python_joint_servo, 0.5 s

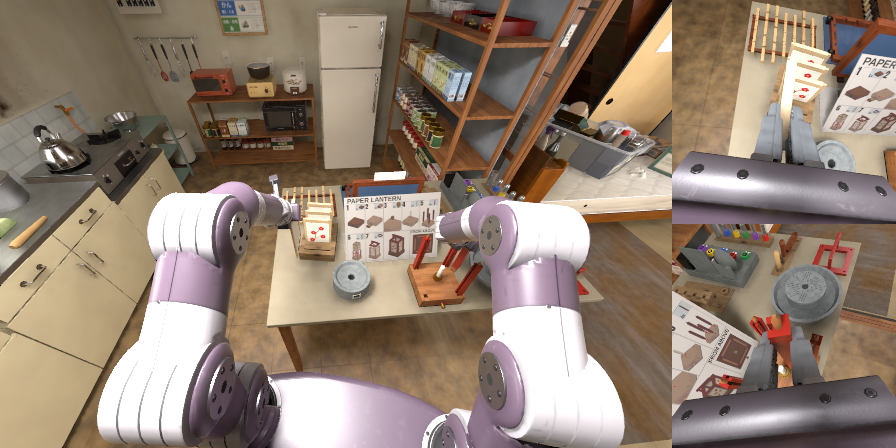R joints -1 21 28 91 90 -35 126, 581 -305 1110, 54 -56 -63, -73 -69 -1, 19. L joints 8 -4 51 86 125 -1 58, 564 260 1130, 70 11 -71, 18 -98 2, 11. Torso joints 790. Base. Camera 23 14 1668, 69 13 -71, 18 -98 0
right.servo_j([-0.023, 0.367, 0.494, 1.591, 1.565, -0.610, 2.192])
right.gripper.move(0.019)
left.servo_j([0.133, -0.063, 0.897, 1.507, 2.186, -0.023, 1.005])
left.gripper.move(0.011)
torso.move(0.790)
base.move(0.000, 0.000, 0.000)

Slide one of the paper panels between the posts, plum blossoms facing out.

right.servo_j([-0.258, 0.452, 0.467, 1.565, 1.950, -0.976, 2.323])
right.gripper.move(0.000)
left.servo_j([0.134, -0.061, 0.896, 1.507, 2.186, -0.022, 1.005])
left.gripper.move(0.000)
